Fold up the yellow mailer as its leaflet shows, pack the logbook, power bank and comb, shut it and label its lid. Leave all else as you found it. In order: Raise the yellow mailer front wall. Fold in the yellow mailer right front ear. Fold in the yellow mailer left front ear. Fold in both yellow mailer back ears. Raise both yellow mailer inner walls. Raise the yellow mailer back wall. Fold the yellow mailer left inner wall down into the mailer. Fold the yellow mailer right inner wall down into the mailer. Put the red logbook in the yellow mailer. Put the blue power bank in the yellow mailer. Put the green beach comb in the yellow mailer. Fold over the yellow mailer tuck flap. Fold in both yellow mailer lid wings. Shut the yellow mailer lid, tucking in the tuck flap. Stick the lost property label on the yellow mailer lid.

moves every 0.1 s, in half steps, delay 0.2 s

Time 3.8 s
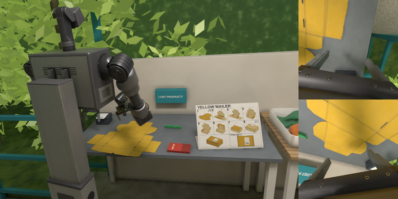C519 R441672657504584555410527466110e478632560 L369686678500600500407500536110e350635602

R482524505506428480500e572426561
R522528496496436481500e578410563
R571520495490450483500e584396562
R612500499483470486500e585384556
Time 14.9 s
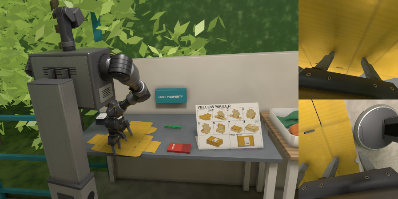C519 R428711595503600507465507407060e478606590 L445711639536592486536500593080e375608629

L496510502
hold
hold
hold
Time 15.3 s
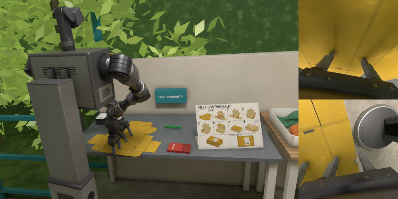C519 R428711594503600507465508407060e478607590 L445711639537592486536500593080e376608627

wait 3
R501500503
hold
hold
R501500503
hold
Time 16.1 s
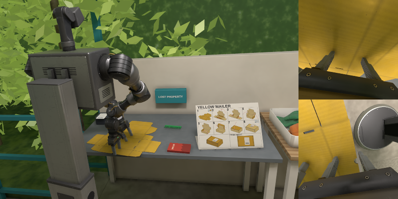C519 R428711594503600507465508407060e478607590 L445711639537592486536500593080e376608627

hold
R502508501 L494514501
R503514502 L493518503
R504512505 L493522503
R505506511 L491526503
R505502513 L490528500
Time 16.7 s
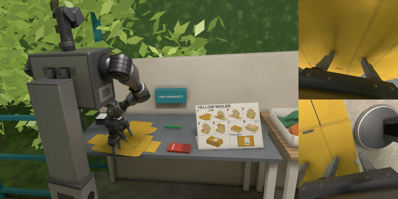C519 R428712594503600507465507407060e478607589 L445711639537592486536500593080e376608627

R505502513 L489528498
R504500515 L488528497
R506500516
R506496519
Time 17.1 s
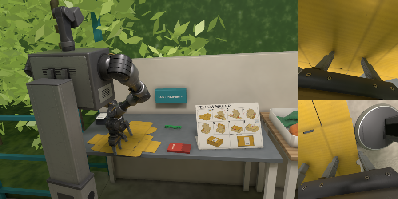C519 R429713596503600507465508407060e478607589 L445711639538592486536500593080e376608627

R509490523
R509484523
R510482524
R509480526
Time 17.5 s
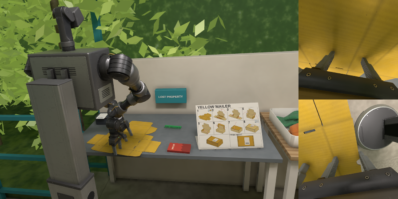C519 R429712596502600506465506406061e478607590 L445711639538592486536500593080e376608627

R509478526
R511478527
R511480527
R511480527
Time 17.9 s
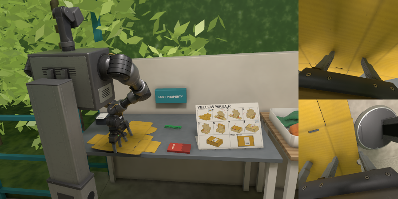C519 R429708597502600505465505406062e479604591 L445711639538592486536500593079e376608627

R509480523507502497500
R504486508516502494500
R502496489526500491500e485510497
R504518476530500489500
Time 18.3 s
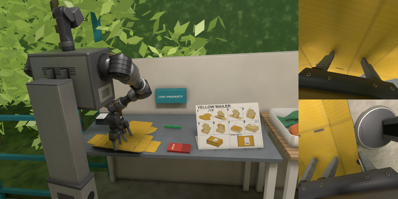C519 R429704598502600506465506406061e481602592 L444711639538592486535500594079e376608627

R506532473528500490500e483544472
R511536483523500491500e495548465
R517526497517500492500e505534472
R518512512509500497500e511512488
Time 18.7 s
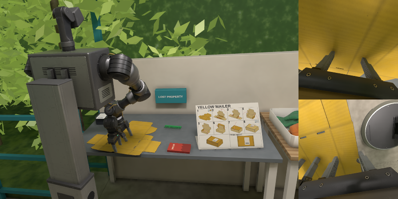C519 R430706594509597523466524409060e478607590 L444711639538592486535500594079e375609628

R515502517
R513492521502500501500
R511484520502500504500
R519468530504498508500
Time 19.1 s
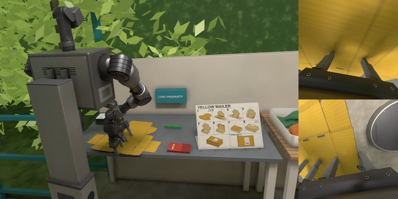C519 R433709594511595530467533412060e479610586 L444711639538592486535500594079e375608628

R527456542505498511500
R537452559508498513500
R542456570509498516500
R544468571508498517500e588454492
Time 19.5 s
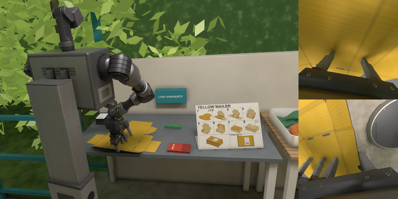C519 R434703597506595532466532411061e486606588 L444711639538592486535500594079e376609627

R544482567506496519500e584468480
R540498562505496518500e570480475 L493526500
R540508562507498515500e558492472 L494524501
R535518555505498511500e539508468 L496522502
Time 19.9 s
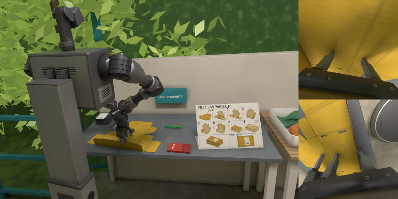C519 R441697608495593536464531412060e501597587 L444711639538592486535500594079e375608628

R530524548505498506500 L498520503
R521522534
R513514521502500501500
R507488507 L498520503
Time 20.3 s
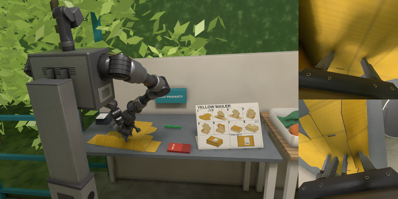C519 R447699617487592538463531413060e509597582 L444711639537592486535500594080e376608627

R507462493501500498460
R508440460495500497460
R514436427489500495460e532462503
R528452403486500493460e529470496
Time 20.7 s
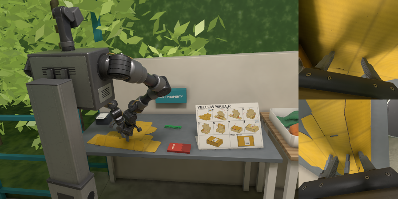C519 R448697618486591538462531413060e511596582 L444711639537592486535500594080e376608627

R542476393485500490466e529484486
R548496387487500491500e532500471
R545510388488500492500
R539536401496502492500e536546433
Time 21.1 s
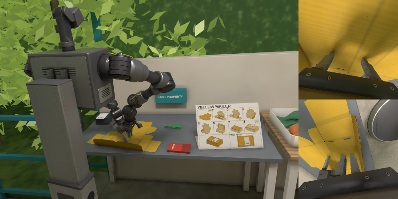C519 R453687601491594531464526411005e517591580 L444711639537592486535500594080e376608627

R528562424505502493500e535572403
R522588464512502493500e525584393
R519598504516502491500e504576416
R520580535513500495500e492552448
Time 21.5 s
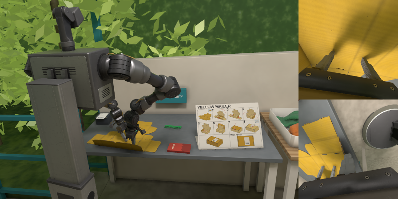C519 R459692581496596529464526410000e524598568 L444711639537592486535500594080e376608627

R517554543e490526479
R511524534
R503510517
hold
